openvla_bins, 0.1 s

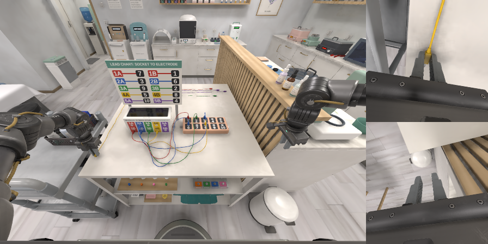R 484 105 581, 26 68 69, -1 -71 71, 21. L -543 197 759, 0 80 60, 100 0 1, 12. Base. Head 0 45. Camera 693, 0 -71 -71

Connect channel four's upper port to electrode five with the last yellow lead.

128 128 128 128 128 128 49 128 128 127 128 128 128 0 128 128 128 128 128
